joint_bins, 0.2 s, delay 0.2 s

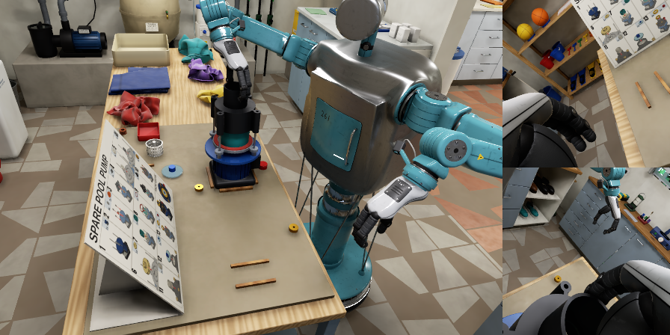R joints 121 47 -85 100 128 -76 -28, 447 -133 320, -5 0 -100, 7 100 -1, 61, tips 14 9 124, 24 85 125, 6 86 125. L joints 102 94 -78 129 77 -71 37, 432 391 212, 0 0 -100, -100 1 0, 47, tips 15 -16 125, 24 -78 126, 7 -78 125. Torso joints 245. Base. Camera 954 649 735, -48 -65 -59, -83 55 7

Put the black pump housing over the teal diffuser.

122 130 126 134 123 134 128 122 128 128 128 128 128 128 128 128 128 128 128 128 128 128 128 128 126 128 128 128 128 128 128 128 128 128 128 128 128 128
